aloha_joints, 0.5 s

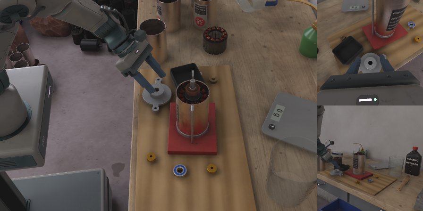R joints 37 33 64 134 -97 58 -52, 520 25 79, 55 -35 -76, -53 -85 1, 58. Torso joints 531. Camera 502 -737 868, 2 65 -76, 99 -10 -6
[0.652, 0.569, 1.125, 2.331, -1.701, 1.012, -0.905, 0.53, 0.531]

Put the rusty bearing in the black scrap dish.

[1.035, 0.599, 1.443, 1.922, -0.973, 1.110, -1.817, 0.53, 0.530]
